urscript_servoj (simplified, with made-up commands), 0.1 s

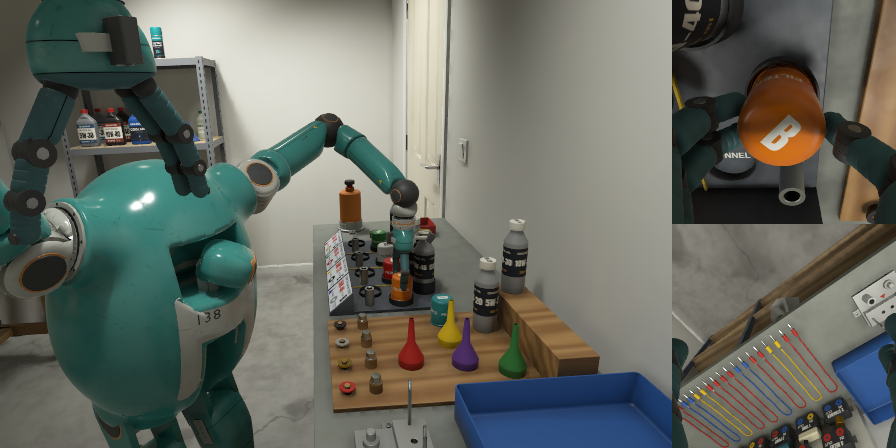R joints -13 147 44 71 -40 109 110, 389 -326 492, 0 0 -100, 0 100 0, 126, tips 0 -75 146, 12 74 147, -12 74 147. L joints 54 112 -70 117 -80 61 -42, 301 486 75, -3 -1 -100, 49 -87 0, 47, tips 0 32 145, 12 -32 147, -12 -31 147. Torso joints 477. Base. Camera 724 -546 572, -49 82 -29, 86 50 -4
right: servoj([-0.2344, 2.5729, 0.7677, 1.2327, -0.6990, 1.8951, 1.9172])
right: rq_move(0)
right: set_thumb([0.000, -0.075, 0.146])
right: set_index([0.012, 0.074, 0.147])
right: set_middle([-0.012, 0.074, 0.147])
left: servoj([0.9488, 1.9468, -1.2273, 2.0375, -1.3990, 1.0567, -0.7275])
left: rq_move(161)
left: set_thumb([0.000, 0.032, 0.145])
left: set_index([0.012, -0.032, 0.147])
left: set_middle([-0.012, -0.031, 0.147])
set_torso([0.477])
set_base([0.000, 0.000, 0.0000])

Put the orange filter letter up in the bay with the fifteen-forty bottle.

left: servoj([0.9365, 1.9317, -1.2340, 2.0319, -1.4165, 1.0407, -0.7187])
left: rq_move(191)
left: set_thumb([0.000, 0.019, 0.143])
left: set_index([0.012, -0.021, 0.145])
left: set_middle([-0.012, -0.021, 0.145])
